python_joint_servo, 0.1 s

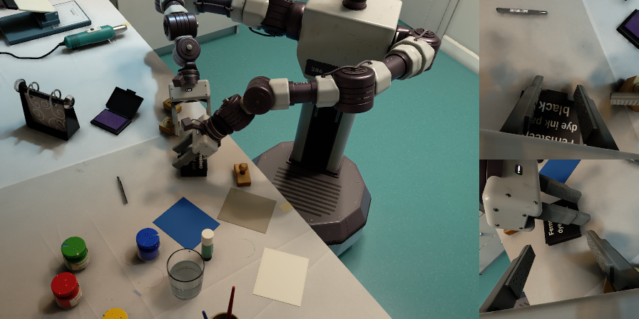R joints -49 85 55 135 -45 -7 -72, 468 -320 809, 69 40 -61, 40 -91 -14, 82. L joints 100 -19 -105 62 -37 3 -68, 557 -334 783, 27 -63 -73, -92 -40 0, 47. Torso joints 488. Camera 1373 65 1755, -66 -18 -73, -33 94 7
right.servo_j([-0.852, 1.478, 0.960, 2.353, -0.784, -0.131, -1.254])
right.gripper.move(0.082)
left.servo_j([1.749, -0.327, -1.826, 1.080, -0.647, 0.049, -1.186])
left.gripper.move(0.047)
torso.move(0.488)

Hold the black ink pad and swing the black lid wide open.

right.servo_j([-0.889, 1.533, 0.893, 2.324, -0.681, -0.171, -1.281])
left.servo_j([1.741, -0.336, -1.832, 1.062, -0.644, 0.054, -1.192])
left.gripper.move(0.023)
